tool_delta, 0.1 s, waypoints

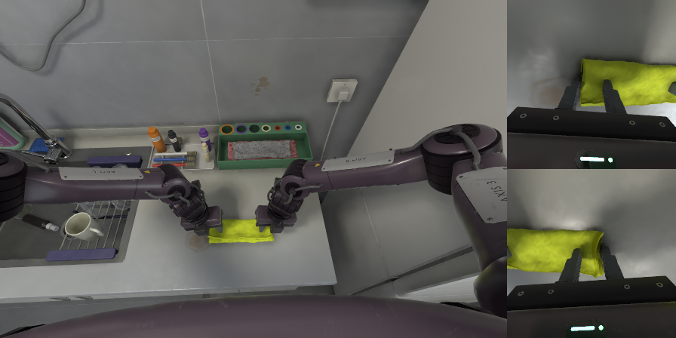R 46 751 278, -18 98 -1, 98 18 6, 31. L -128 750 273, 19 98 1, 98 -19 6, 35. Base. Camera 768, 0 83 56, 100 0 0

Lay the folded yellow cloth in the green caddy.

R500496501499500500498 L500502500501500500498 B500500500
